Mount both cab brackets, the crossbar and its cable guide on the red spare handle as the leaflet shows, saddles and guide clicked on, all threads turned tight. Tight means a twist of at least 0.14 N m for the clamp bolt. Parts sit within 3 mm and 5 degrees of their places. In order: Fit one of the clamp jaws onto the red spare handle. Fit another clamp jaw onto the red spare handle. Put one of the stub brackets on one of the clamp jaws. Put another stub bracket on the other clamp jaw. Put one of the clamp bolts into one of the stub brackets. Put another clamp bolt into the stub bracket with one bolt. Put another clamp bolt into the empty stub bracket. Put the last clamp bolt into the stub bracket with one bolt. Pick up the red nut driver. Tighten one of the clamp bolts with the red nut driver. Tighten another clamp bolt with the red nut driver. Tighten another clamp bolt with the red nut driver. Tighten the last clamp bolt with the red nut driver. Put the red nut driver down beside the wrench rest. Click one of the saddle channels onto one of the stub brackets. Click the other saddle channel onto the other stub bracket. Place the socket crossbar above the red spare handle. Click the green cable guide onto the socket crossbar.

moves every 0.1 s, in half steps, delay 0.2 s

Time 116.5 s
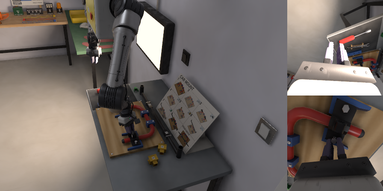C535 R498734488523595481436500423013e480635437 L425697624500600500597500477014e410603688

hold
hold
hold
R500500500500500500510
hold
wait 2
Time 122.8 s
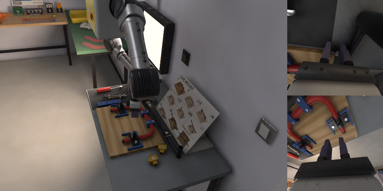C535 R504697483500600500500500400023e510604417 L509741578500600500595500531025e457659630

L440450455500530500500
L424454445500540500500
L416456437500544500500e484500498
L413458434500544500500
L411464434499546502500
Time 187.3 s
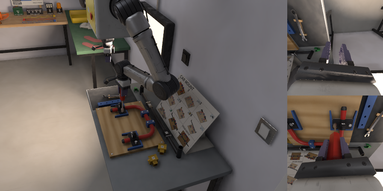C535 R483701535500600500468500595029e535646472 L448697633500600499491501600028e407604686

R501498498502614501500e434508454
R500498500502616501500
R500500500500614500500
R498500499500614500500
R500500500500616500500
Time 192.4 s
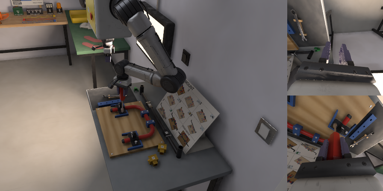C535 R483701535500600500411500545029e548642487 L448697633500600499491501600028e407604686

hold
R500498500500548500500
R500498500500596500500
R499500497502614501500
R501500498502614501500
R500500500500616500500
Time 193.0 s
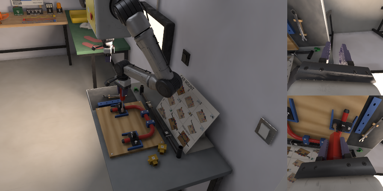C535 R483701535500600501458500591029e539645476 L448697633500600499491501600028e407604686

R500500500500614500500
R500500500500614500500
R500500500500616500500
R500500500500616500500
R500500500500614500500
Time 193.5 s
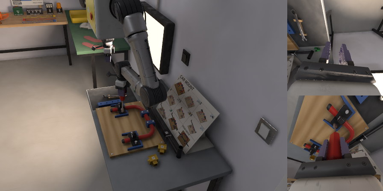C535 R483701535500600500551500586029e519649462 L448697633500600499491501600028e407604686

R500500500500614500500e429502474
R498498499500614500500
R498498499500614500500
R498498499500614500500
R499500502500614500500
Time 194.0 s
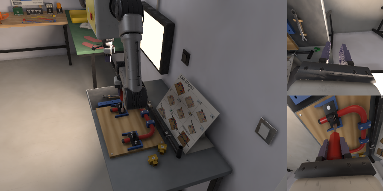C535 R483701535500600500600500497029e498649454 L448697633500600499491501600028e407604686

R499500502500614500500
R501500503500614500500e413492504
R501498503502614501500
R501498503502616501500
R501496503500608500500
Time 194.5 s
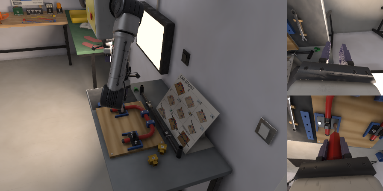C535 R483701535500600500545500411029e474647454 L448697633500600499491501600028e407604686

R501486503501566498500e443488515
R502476501
R502482501502492501500
R498494499499474502500
R498500499500440500500
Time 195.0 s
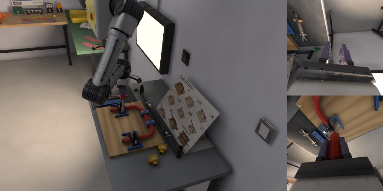C535 R483698535500600500501500400029e461644457 L448697633500600499491501600028e407604686

R500500500500406500500
R501500498500390500500e602516484
R501500498500388500500
R501500498500386500500
R501500498500386500500
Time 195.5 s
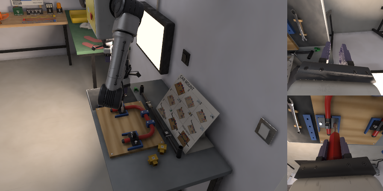C535 R483698535501600500572500430029e481648453 L448697633500600499491501600028e407604686

R500498500500388500500
R500498500500390500500e588504515
R502500501499388502500
R503500499500388500500
R500500500500388500500
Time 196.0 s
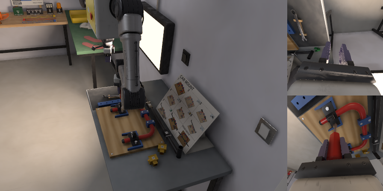C535 R483698535500600501593500538029e505649456 L448697633500600499491501600028e407604686

R500500500498388499500
R501500503500388500500
R502498501500388500500
R502498501500388500500e576488547
R499500502500388500500
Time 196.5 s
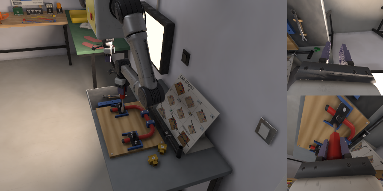C535 R483698535500600500514499599029e525648464 L448697633500600499491501600028e407604686

R499500502500388500500
R499498502499388502500
R499498502499388502500
R499500502500396500500
R500500500500436500500
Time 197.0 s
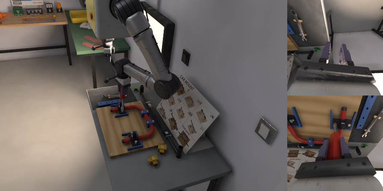C535 R483698535500600500421499561029e544643480 L448697633500600499491501600028e407604686

R500498500500478500500
hold
R499500502500500500500
R499502502
R500512500
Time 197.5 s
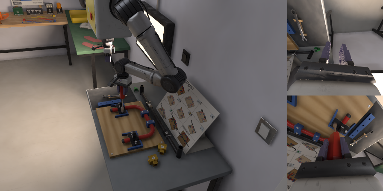C535 R483698535500600500411500545029e548642486 L448697633500600499491501600028e407604686

R500522500
R500518500
hold
hold
hold
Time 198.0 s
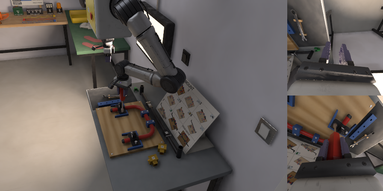C535 R483702535500600500411500545029e547642486 L448697633500600499491501600028e407604686

R500498500500548500500
R500498500500596500500
R500500500502614501500
R500500500502614501500
R500500500500614500500
R500500500500614500500
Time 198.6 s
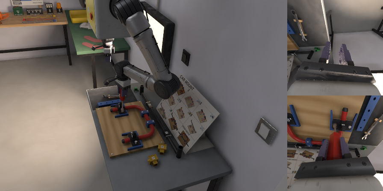C535 R483701535500600500458500591029e535646472 L448697633500600499491501600028e407604686

R500500500502614501500
R500500500502614501500
R500498500500616500500e429506466
R500498500500614500500
R500500500500614500500
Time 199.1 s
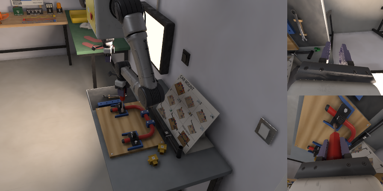C535 R483701535500600500560500580029e515649460 L448697633500600499491501600028e407604686

R498500499500616500500
R498500499500614500500
R497500501500614500500
R499498502500614500500e417496495
R499498502500614500500
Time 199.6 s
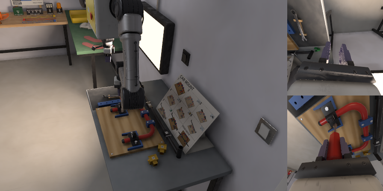C535 R483701535500600500599500486029e492649454 L448697633500600499491501600028e407604686

R501498503502614501500
R501500503502614501500
R501500503500616500500e407486517
R501498503500608500500
R502486501502566501500
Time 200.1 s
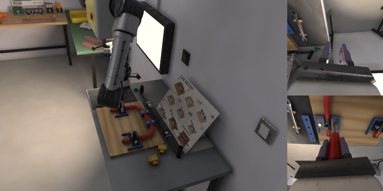C535 R483701535500600500535500406029e468646455 L448697633500600499491501600028e407604686

R502476501
R502482501500492500500
R498494499500474500500
R498498499500438500500
R500498500500406500500
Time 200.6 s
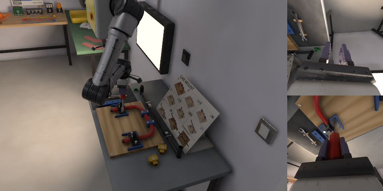C535 R483698535500600500500500400029e462644456 L448697633500600499491501600028e407604686

R503500499500390500500e602518484
R501500498500388500500
R501500498500388500500
R500500500500388500500
R500500500500388500500
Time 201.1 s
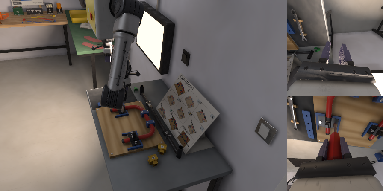C535 R483698535501600500579500438029e486648453 L448697633500600499491501600028e407604686

R501500498500388500500e591504514
R501500498500388500500
R502498501500388500500
R500498500499388502500
R502500501498388499500
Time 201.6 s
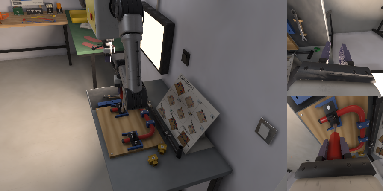C535 R483698535501600501593499537029e509649457 L448697633500600499491501600028e407604686

R502500501500388500500
R499500502500388500500
R499500502500388500500e578488548
R499500502500388500500
R501498503500388500500
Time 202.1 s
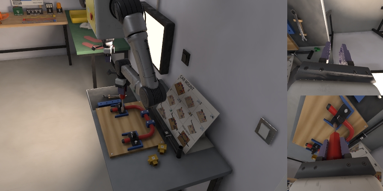C535 R483698535500600501503499600029e529647467 L448697633500600499491501600028e407604686

R499498502500388500500
R499498502500388500500
R500500500499396502500
R500500500497434501500
R500498500500476500500
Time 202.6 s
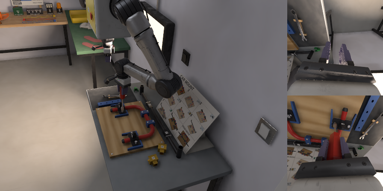C535 R483698535500600501416500554029e546642484 L448697633500600499491501600028e407604686

R498498499
hold
R500502500
R500512500
R500522500
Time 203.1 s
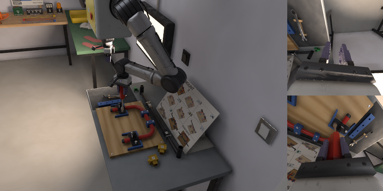C535 R483698535500600501411500545029e548642486 L448697633500600499491501600028e407604686

R502516501
R500506500
hold
hold
R500498500500548500500
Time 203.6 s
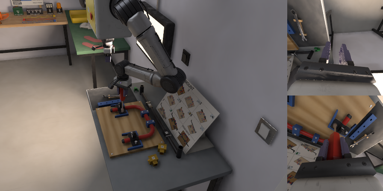C535 R483702535500600500411500545029e547642486 L448697633500600499491501600028e407604686

R500498500500596500500
R500500500500614500500
R500500500500614500500
R500500500500614500500
R500500500500614500500
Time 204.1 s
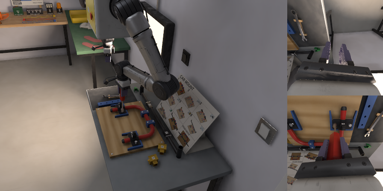C535 R483701535500600500478500598029e535646472 L448697633500600499491501600028e407604686

R500500500500614500500
R500500500500614500500
R500500500502616501500
R500500500500616500500
R497500501500616500500e425504477
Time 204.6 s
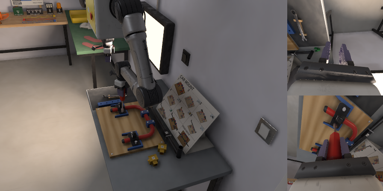C535 R483702535500600500575500566029e515649460 L448697633500600499491501600028e407604686

R497500501500614500500
R500498500502614501500
R500498500502614501500
R499498502500616500500
R499500504500614500500
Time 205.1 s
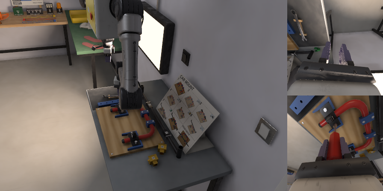C535 R483702535500600500594500465029e493649454 L448697633500600499491501600028e407604686

R499500502500614500500e411492506
R501498503502614501500
R501498503502614501500
R501496503500606500500e409482522
R501486503501568498500
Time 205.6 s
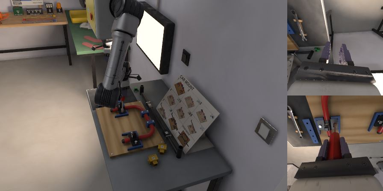C535 R483702535500600500525500403029e467646456 L448697633500600499491501600028e407604686

R502478501
R502482501502492501500
R498494499499472502500
R498500499500438500500
R500500500500406500500e589516479
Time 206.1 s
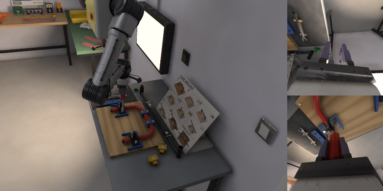C535 R483698535500600500510500400029e462645457 L448697633500600499491501600028e407604686

R503500499500390500500
R501500498500386500500
R499500497500386500500
R501498498500388500500
R503498499500388500500e593508508
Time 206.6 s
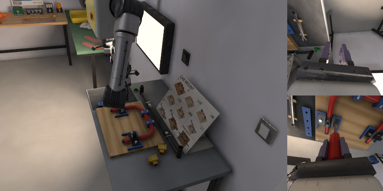C535 R483698535501600500590499456029e486648453 L448697633500600499491501600028e407604686

R500500500499388502500
R502500501497388501500
R502500501500388500500
R500500500500388500500
R501500498500388500500
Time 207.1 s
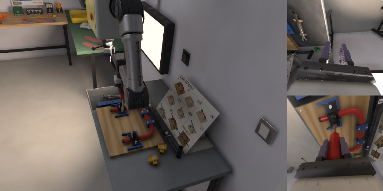C535 R483698535500600501583499556029e509649457 L448697633500600499491501600028e407604686

R502498501500388500500e580492538
R501498503500388500500
R501500503500388500500
R497500501499388502500
R500498500500388500500
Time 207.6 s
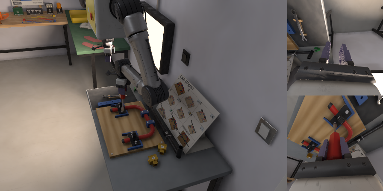C535 R483699535500600500492500600029e529647467 L448697633500600499491501600028e407604686

R501498503500390500500
R499500502500388500500
R499500502500396500500
R500498500500434500500
R500498500499476502500
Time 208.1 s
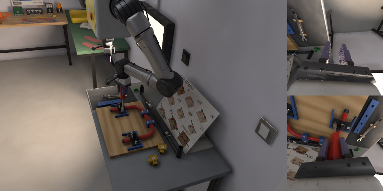C535 R483698535500600501416500554029e546643484 L448697633500600499491501600028e407604686

hold
hold
hold
hold
R500512500
R500524500
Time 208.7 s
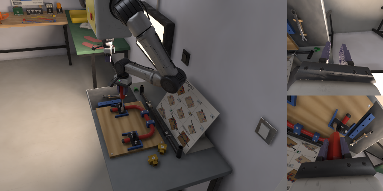C535 R483698535499600500411499545029e548642486 L448697633500600499491501600028e407604686

R500518500
hold
hold
R500498500500548500500
R500500500500596500500
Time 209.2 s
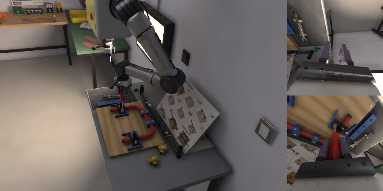C535 R483702535499600500411499545029e547642486 L448697633500600499491501600028e407604686

R498500499501614498500
R500500500500616500500
R500500500500616500500
R500500500502616501500
R500500500502616501500
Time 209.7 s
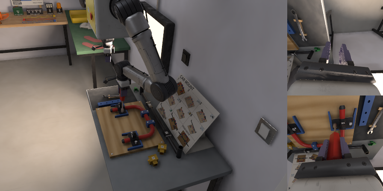C535 R483702535500600500479500598029e530647469 L448697633500600499491501600028e407604686

R500500500500618500500e429506461
R498500499500616500500
R498500499500616500500
R498498499500616500500
R500498500500616500500
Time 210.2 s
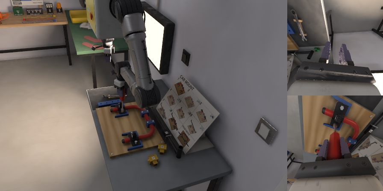C535 R483702535500600500583500555029e510649458 L448697633500600499491501600028e407604686

R500500500500616500500
R499500502500616500500e417498489
R499500502500616500500
R499500502502616501500
R499498502502616501500
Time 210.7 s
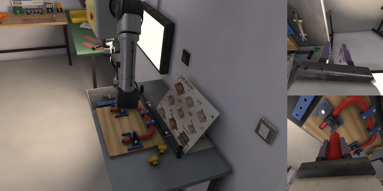C535 R483702535500600500588500452029e487648454 L448697633500600499491501600028e407604686

R499498502500616500500e406488512
R499498502500616500500
R501500503502616501500
R501498503502616501500e399478538
R503498503500616500500
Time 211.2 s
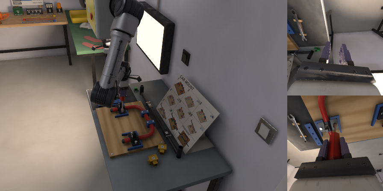C535 R483702535500600500498500400029e460644457 L448697633500600499491501600028e407604686

R503498503500616500500
R503498503503610499500e409466563
R502498501503572499500
hold
hold
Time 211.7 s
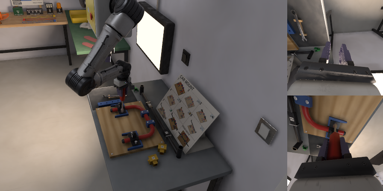C535 R483702535500600500420499441029e437637470 L448697633500600499491501600028e407604686

R503498503501506498500
hold
hold
R503498503503496499500
R503498503503488499500
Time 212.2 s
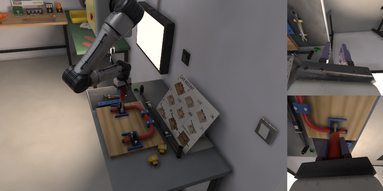C535 R483702535500600499419499442029e437637470 L448697633500600499491501600028e407604686

R501488503501488498500
R502478501
R502478501503494499500
R499484496500490500500
R502484488500472500500e527506472
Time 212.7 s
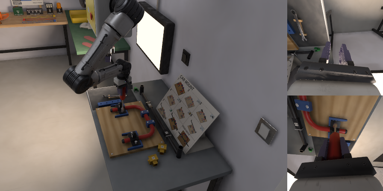C535 R483699535500600500422500437029e438637469 L448697633500600499491501600028e407604686

R507482481500452500500e548510451
R513484471500432500500e570512436
R512488466500416500500e589510426
R512490462500406500500e600504426
R514492461500404500500e603496429
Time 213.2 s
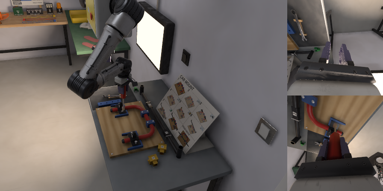C535 R485694530501600501464501407029e452639455 L448697633500600499491501600028e407604686

R514492461498404499500e604492436
R514492461498402499500
R514492461499404502500
R514492461499404502500
R514492461500402500500
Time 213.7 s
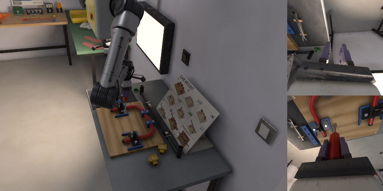C535 R489692519500600500551500414029e480636438 L448697633500600499491501600028e407604686

R512490462500404500500
R513490460500404500500
R514492461500402500500
R514492462500402500500
R514492462500404500500
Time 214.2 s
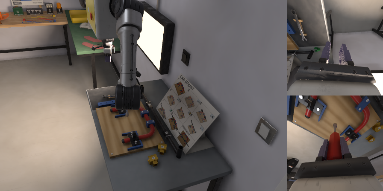C535 R493690509500600500599500488029e502627429 L448697633500600499491501600028e407604686

R514490461500404500500
R514490461500404500500
R514492462500402500500
R512492462500402500500
R513490460500404500500
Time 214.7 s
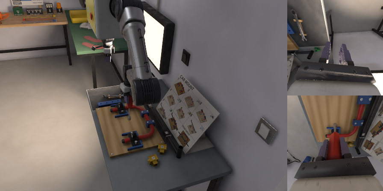C535 R497688498500600500571500571029e516614423 L448697633500600499491501600028e407604686

R514490461500404500500
R514492462500402500500
R514492462500402500500
R513492460500404500500
R514494461500404500500
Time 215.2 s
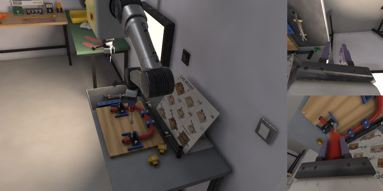C535 R500686489500600500497500600029e523601419 L448697633500600499491501600028e407604686

R514496461500402500500
R514498461500402500500
R513500460500402500500
R512506462500404500500
R513514464500410500500
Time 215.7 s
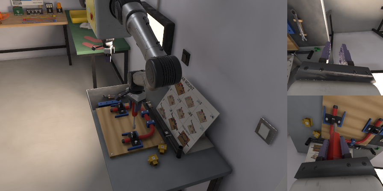C535 R504685478499600500419500559029e526588416 L448697633500600499491501600028e407604686

R512522468500420500500
R509524476500442500500
R505520485500462500500
R502512494500480500500
hold
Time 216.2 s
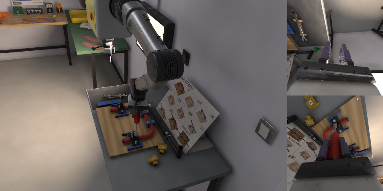C535 R507689470500600500400500493029e526586416 L448697633500600499491501600028e407604686

hold
hold
hold
R500508500
R501518498501498498500
R501530498
